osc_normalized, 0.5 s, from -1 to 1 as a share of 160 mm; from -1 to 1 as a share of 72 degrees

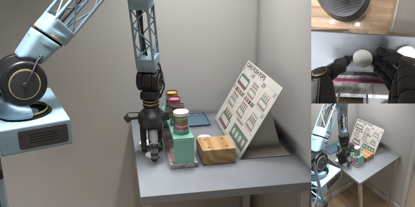R 508 109 26, -1 -1 -100, 28 96 -1, 63, tips 0 -44 176, 30 42 178, 0 42 178, -30 42 178. Base. Camera -35 -1367 761, 34 88 -33, 93 -37 -4

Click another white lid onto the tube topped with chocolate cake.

[-0.001, 0.000, -0.029, 0.000, 0.000, 0.000, 0.51, 0.000, 0.059, -0.012, 0.000, -0.031, -0.007, 0.000, -0.030, -0.009, 0.000, -0.027, -0.006, 0.000, 0.000, 0.000]
